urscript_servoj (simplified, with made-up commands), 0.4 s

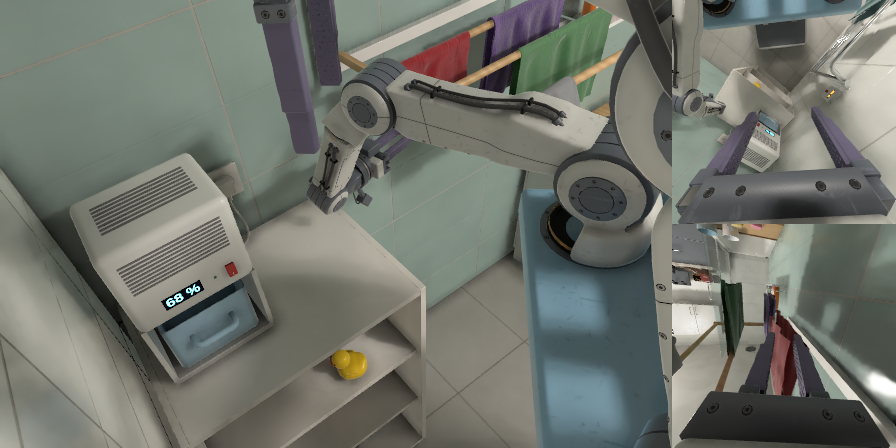R joints 26 82 76 -84 92 158, 571 -599 1063, -54 -84 0, 84 -54 0, 26. L joints -33 9 59 0 112 33, 567 1 1526, 0 0 -100, 0 100 0, 80. Torso joints 908. Camera 464 331 1737, 22 -67 -71, -98 -18 -12
right: servoj([0.4613, 1.4248, 1.3333, -1.4649, 1.6099, 2.7585])
right: rq_move(171)
left: servoj([-0.5701, 0.1508, 1.0357, -0.0001, 1.9553, 0.5695])
left: rq_move(0)
set_torso([0.908])

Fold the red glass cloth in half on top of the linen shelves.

right: servoj([0.4610, 1.4235, 1.3378, -1.4646, 1.6096, 2.7616])
right: rq_move(216)
left: rq_move(45)
